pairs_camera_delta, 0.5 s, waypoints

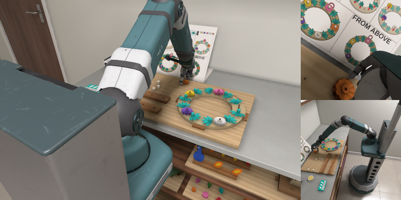R 182 -106 1145, -10 78 62, 56 -47 68, 37, tips 15 11 124, 15 82 125, 6 43 74. Base. Camera 595, -3 -83 -56

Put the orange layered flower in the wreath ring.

position x=+0 y=+4 z=+3 rotation rx=+0.1 ry=-0.2 rz=+0.0 grip=-5 thumb thumb_x=-1 thumb_y=+5 thumb_z=+0 index index_x=+0 index_y=-5 index_z=+0 middle middle_x=+0 middle_y=+0 middle_z=+0 | base forward=+0 left=+0 turn_left=+0.0
